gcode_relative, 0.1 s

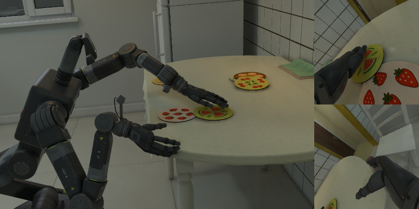R 578 -338 800, 92 32 -24, 27 -93 -23, 96, tips 15 -12 123, 21 106 124, 4 106 125, -13 107 122, -28 104 102. L 742 -64 750, 24 -4 -97, -89 38 -24, 28, tips 56 -104 74, 27 -143 97, 4 -151 106, -18 -145 97, -40 -123 85. Camera 503 -1451 1333, 3 94 -35, 100 -6 -8

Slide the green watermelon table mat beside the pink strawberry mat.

T2 G91 G1 X0.5 Y-0.2 Z-0.3 A0.0 B0.0 C0.0 S28.4
